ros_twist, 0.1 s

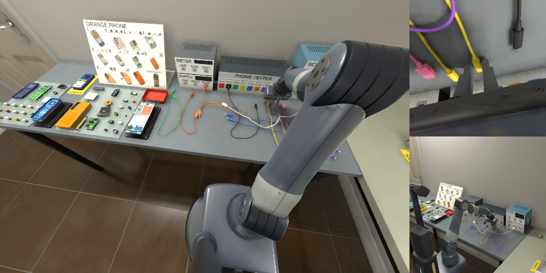R 600 -103 840, 42 2 -91, -5 100 0, 17. Base. Camera 10 162 1355, 53 7 -84, 13 -99 0

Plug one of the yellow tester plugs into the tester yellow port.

twist: {linear: {x: 0.002, y: 0.001, z: -0.007}, angular: {x: 0.00, y: 0.00, z: 0.00}}
gripper: {position: 0.017}
cmd_vel: {linear: {x: 0.000, y: 0.000}, angular: {z: 0.00}}
